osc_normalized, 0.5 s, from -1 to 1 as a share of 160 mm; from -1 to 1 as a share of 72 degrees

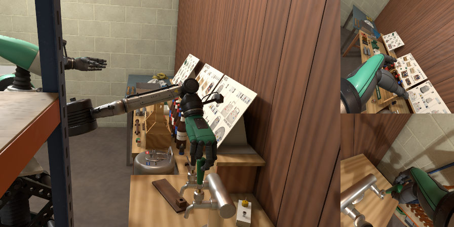R 360 -736 1118, -1 0 -100, -29 -96 0, 19, tips 16 29 124, 24 61 125, 7 66 126, -9 40 59, -21 40 54. L 475 147 1277, 72 -69 -8, -69 -72 2, 96, tips 15 12 123, 21 -106 124, 4 -106 125, -13 -107 122, -28 -104 102. Base. Camera -180 -1202 1494, 62 72 -31, 77 -64 6

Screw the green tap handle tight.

[0.001, 0.003, 0.002, 0.000, 0.000, -0.030, 0.44, 0.000, -0.058, 0.003, 0.002, 0.034, 0.004, 0.001, 0.046, 0.004, 0.001, -0.001, 0.007, 0.000, 0.000, 0.000, 0.000, 0.000, 0.000, 0.000, 0.000, 0.000, -1.00, 0.000, 0.000, 0.000, 0.000, 0.000, 0.000, 0.000, 0.000, 0.000, 0.000, 0.000, 0.000, 0.000, 0.000, 0.000, 0.000, 0.000, 0.000]
